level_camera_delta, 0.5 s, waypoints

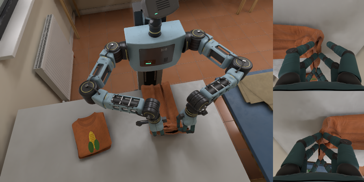R 61 826 271, 18 98 -12, -7 13 99, 0, tips 19 2 130, 19 17 130, -19 10 132, -19 -6 132. L 187 826 290, -14 98 -17, 21 -14 -97, 30, tips 18 28 131, 19 -18 131, -19 -8 131, -19 8 131. Base. Camera 1753, -5 84 53, 100 6 0

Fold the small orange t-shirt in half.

R495463536494498499500t500523483i500463477m500458467r500540466 L494464536494502499501t500499500i500500500m500539469r500461469 B500500500
